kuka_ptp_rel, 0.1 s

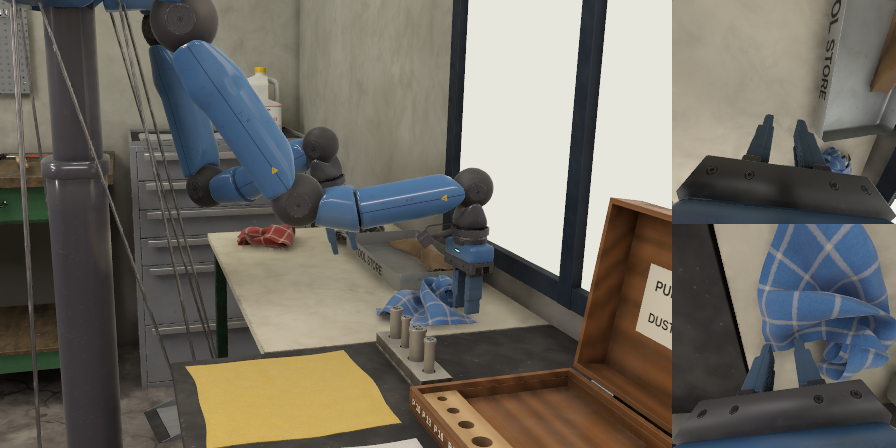R joints 12 26 74 0 -100 -18, 579 -324 829, 0 0 -100, -11 99 0, 30. L joints -46 10 107 -10 -108 -58, 413 -69 889, 24 0 -97, 96 -17 23, 30. Torso joints 679. Base. Camera -31 -1522 1289, 27 93 -23, 96 -28 1

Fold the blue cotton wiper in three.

R: PTP_REL {A1 0.05, A2 -0.10, A3 -0.30, A4 0.00, A5 0.40, A6 -0.05}
